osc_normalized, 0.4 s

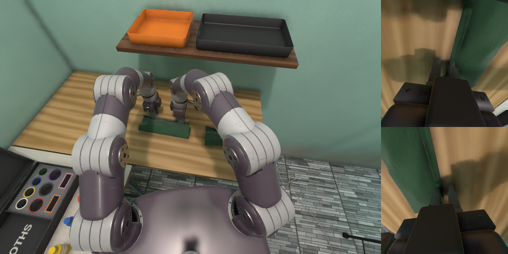R 522 -11 776, 0 0 -100, 96 -26 0, 20. L 568 125 776, -2 0 -100, -96 27 2, 20. Base. Head -6 56. Camera 14 -6 1461, 55 -6 -83, -10 -100 0

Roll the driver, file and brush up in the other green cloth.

[0.048, -0.011, -0.021, 0.000, 0.000, 0.000, 0.57, 0.049, -0.012, -0.021, 0.000, 0.000, 0.000, 0.56, 0.000, 0.000, 0.000, 0.000, 0.000]
